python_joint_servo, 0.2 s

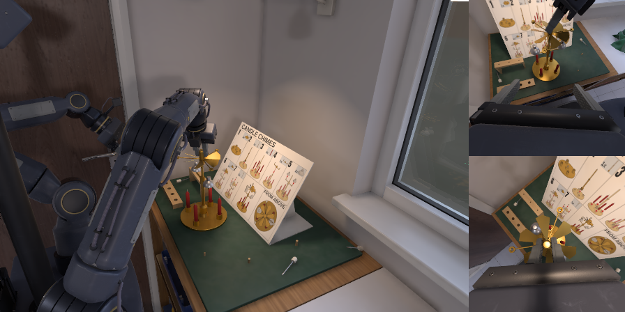R joints -42 44 14 67 -23 61 4, 454 210 273, 25 36 -90, 81 -58 -1, 17. L joints 6 -48 -11 131 3 55 -46, 264 283 283, 67 -25 -70, -36 -93 0, 110. Torso joints 498. Base. Camera 133 -667 717, 40 80 -44, 90 -44 2
right.servo_j([-0.738, 0.768, 0.244, 1.174, -0.400, 1.065, 0.075])
right.gripper.move(0.017)
left.servo_j([0.100, -0.829, -0.189, 2.282, 0.059, 0.965, -0.798])
left.gripper.move(0.110)
torso.move(0.498)
base.move(0.000, 0.000, 0.000)

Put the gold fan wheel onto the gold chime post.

right.servo_j([-0.738, 0.769, 0.243, 1.174, -0.400, 1.064, 0.075])
right.gripper.move(0.030)
